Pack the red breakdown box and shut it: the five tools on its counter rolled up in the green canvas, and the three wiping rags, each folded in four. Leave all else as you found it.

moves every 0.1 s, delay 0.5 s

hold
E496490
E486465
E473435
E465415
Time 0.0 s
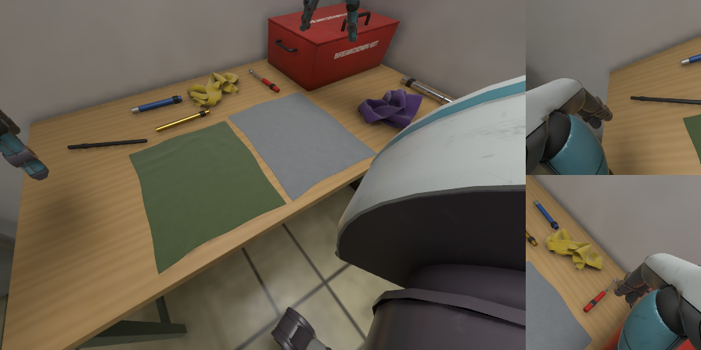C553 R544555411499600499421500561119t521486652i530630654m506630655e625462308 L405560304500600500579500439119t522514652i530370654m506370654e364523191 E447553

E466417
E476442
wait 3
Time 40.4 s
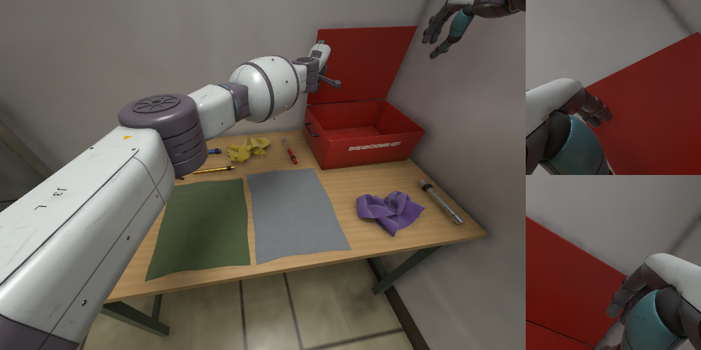C546 R627544425501590543501457590040t521528653i530588655m506588654e662545275 L557574461526567570477575438119t522514652i530370654m505368654e459554322 E488545

hold
R501507493499504500500 L491502494498498501500t500497501i500503501m500504500
R502515486498508500500 L482505486495497501500t500493501i500507501m500508500e471490502
R503523477497512500500 L469508478492495502500t500490501i500510501m500510500e456486502
R503527471497514501500 L462510473490494503500t500490501i500510500m500511501e452483500
R504532469496516501500 L457513472488493503500t500490500i500509500m500511501e452485498
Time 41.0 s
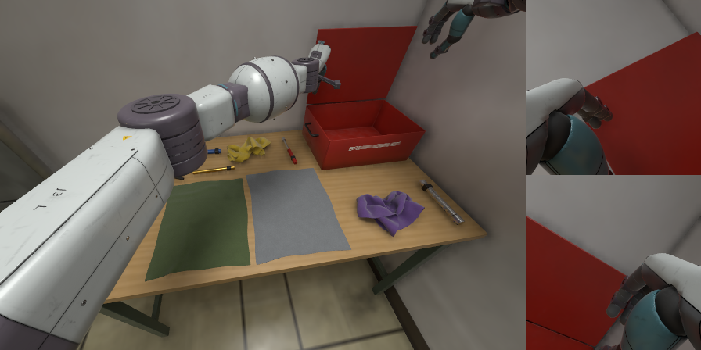C546 R627544425501591543501457590040t521528653i530588655m506588654e662545275 L557574461526567570477575437119t522514652i530370654m506370654e459554322 E488545

R506532470496516501500 L457514474488493503500t500490500i500509500m500511500e456485496
R506534472496516501500 L457515477488493503500t500489500i500510500m500511500e461486495
R507533472496517501500 L455517479488493503500t500490500i500511500m500511500e463488494
R506533473496517501500 L454516481488494503500t500489500i500511500m500511500e465490493
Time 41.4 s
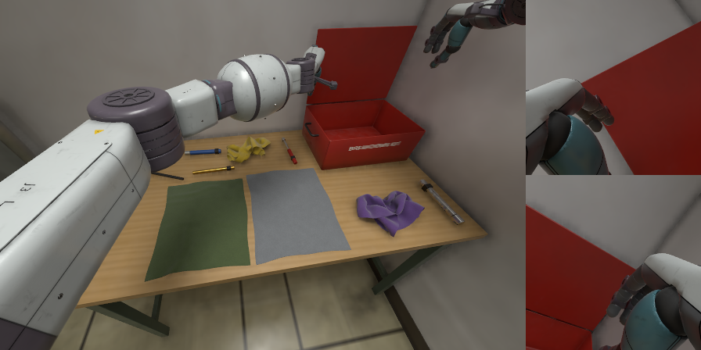C546 R628551418506592540512460591040t521528653i530588655m506588654e664544271 L549577455521572566479570431105t522505653i530380655m506379654e449551322 E488545

R506533473496517501500 L452518483488494502500t500490500i500510500m500511500e466493492
R506532475497516501500 L452517487489494502500t500491500i500510500m500510500e468494491
R507531476497516501500 L451518490489494501500t500491500i500505500m500505500e470495491
R508531477497516501500 L450519493490494501500t500492500i500506500m500505500e472497491
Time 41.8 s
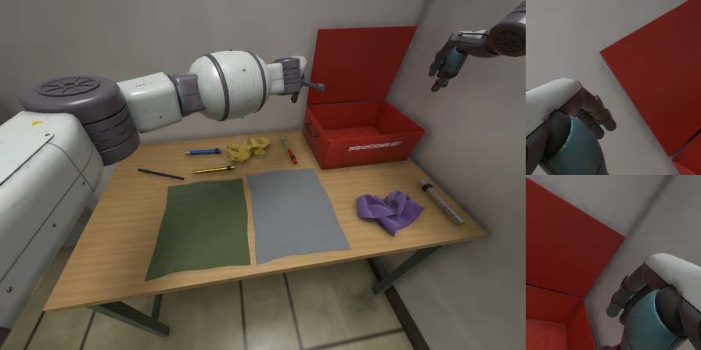C546 R631564406512593534533464587040t521528653i530588655m506588654e667544263 L531583444512582557484558420079t522492653i530393655m506393655e431547321 E488545

R509529479498517501500 L450518496491495501500t500499499i500504499m500502499e473499490
R509527480498517501500 L450518498492495501500t500490498i500511498m500507498e475500490
R509525481498516501500 L449518498492495501500t500499500i500501500m500501500e476501490
R510524482498516501500 L449519499492495500500t500495500i500502500m500501500e476502490
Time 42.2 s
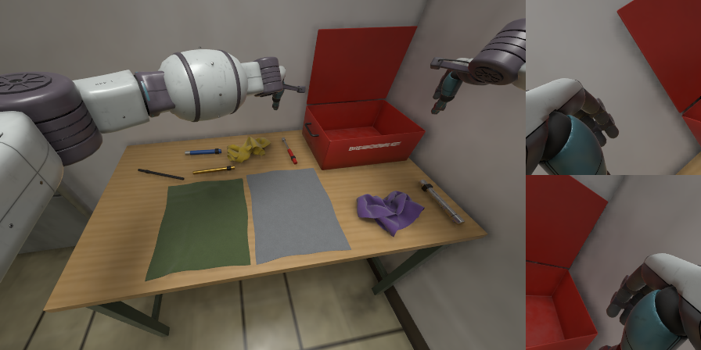C546 R634577395517595527553468578040t521528653i530588655m506588654e669544258 L512590438506589545489545412053t522480653i530406655m506407655e417544318 E488545

R511524482498516501500 L449518500493495500500t500502501i500496501m500498501e478502490
R512524483498516501500 L450518501493496500500e480503491
R512523484499516501500 L450518502493496500500e481503490
R513526484498515501500 L449522502493496500500e483506491
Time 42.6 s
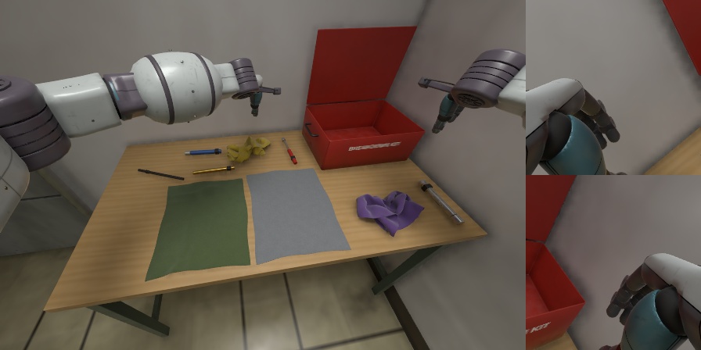C546 R638588386521595521570470565040t521528653i530588655m506588654e669544257 L492598436502594535496535406038t522472652i530414654m506412653e405544314 E488545

R514525485499515500500 L450521503494495500500e485506491
R515527486499515500500 L451521504494496500500e487507492
R515529486499514501500 L453525503494496500500e490509494
R517534487499513501500 L454528504493497500500e493511495
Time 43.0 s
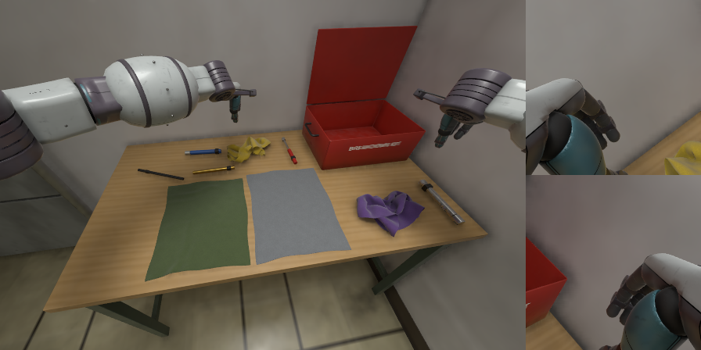C546 R642597378523596515583472548040t521528653i530588655m506588654e669545258 L471605435500597525501525403041t522472653i530411655m506411654e396545310 E488545

R518536488499512500500 L458530505493497499500e497512497
R516535491499509500500 L467529505494498499500e501512500
R513531494499506500500 L477526504495499500500
R512528496500504500500 L484523503496499500500
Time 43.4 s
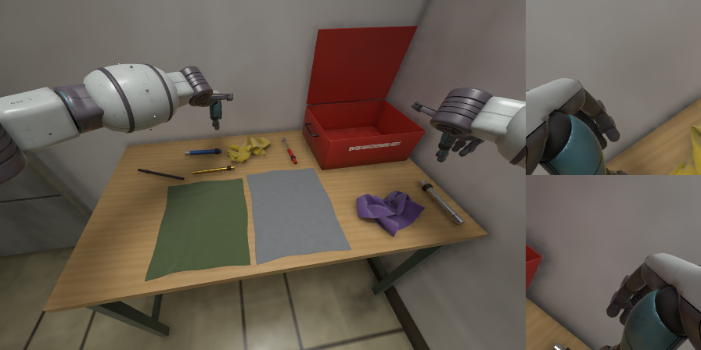C546 R648608371525596509591473530040t521528653i530588655m506588654e668546259 L452614436499599517507517402041t522473653i530411655m506411654e390548307 E488545

R511528496500503500500 L486522502497499500500
R511527497500503500500 L487522503497499500500
R511526498 L490522503497500500500
R509523499500501500500 L493519503498500500500
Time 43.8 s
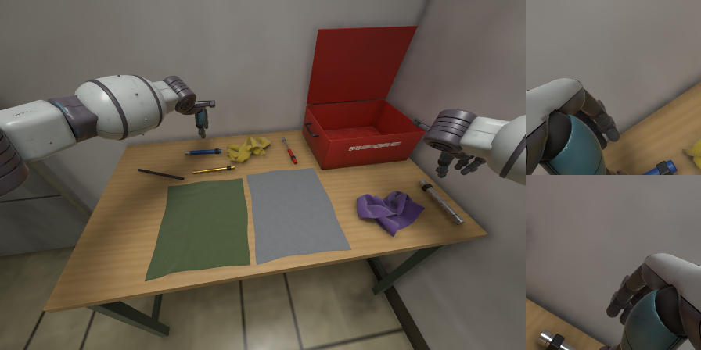C546 R655621367525597505595474517040t521528653i530588655m506588654e668548260 L436626438500600507510507401041t522473653i530411655m506411654e388552305 E488545

R507518500500501500500 L496515502499500500500
R503509500 L498508501499500500500
R501503500
hold
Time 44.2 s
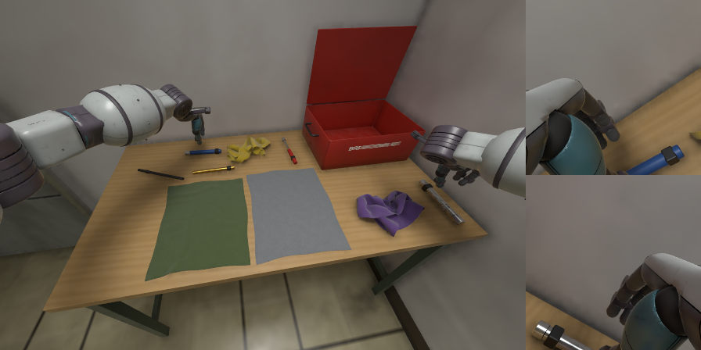C546 R659632365526597503596474512040t521528653i530588655m506588654e668550262 L431635439500600502511502401041t522473653i530411655m506411654e390557306 E488545

hold
R500500500
hold
hold
